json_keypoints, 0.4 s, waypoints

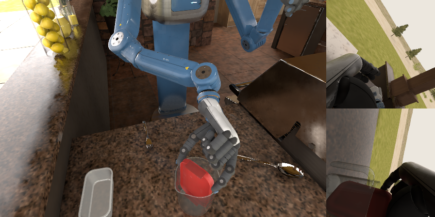R 1035 -279 1070, 44 -73 -52, 86 51 1, 61, tips 21 11 177, 22 124 178, 9 64 89, -14 61 80, -31 59 72. L 686 101 1430, 23 -97 -4, -95 -23 19, 136, tips 21 15 175, 30 -148 177, 6 -149 178, -18 -150 173, -40 -147 146. Camera 1276 -420 1510, -76 17 -63, 26 97 -4
{"right": {"points": [982.4, -191.1, 1132.6, 1000.2, -299.4, 1069.3, 1070.1, -258.1, 1070.3], "thumb": [21.0, 11.4, 176.6], "index": [21.6, 123.7, 178.2], "middle": [9.0, 64.0, 88.7], "ring": [-14.2, 60.9, 79.9], "little": [-31.1, 59.0, 72.4]}, "left": {"points": [657.9, 218.0, 1434.1, 611.2, 83.1, 1444.4, 760.3, 119.7, 1414.7], "thumb": [21.3, 15.4, 175.3], "index": [29.9, -148.4, 177.0], "middle": [5.6, -149.0, 177.9], "ring": [-17.8, -149.8, 172.7], "little": [-39.8, -147.0, 145.9]}}

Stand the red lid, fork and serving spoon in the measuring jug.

{"right": {"points": [982.4, -191.0, 1132.6, 998.4, -300.5, 1069.2, 1072.4, -256.4, 1070.3], "thumb": [21.2, 6.4, 176.6], "index": [21.6, 128.3, 178.0], "middle": [9.0, 63.6, 88.9], "ring": [-14.6, 60.6, 79.9], "little": [-30.5, 59.0, 72.4]}, "left": {"points": [658.3, 218.1, 1433.8, 611.6, 83.1, 1444.1, 760.7, 119.8, 1414.6]}}
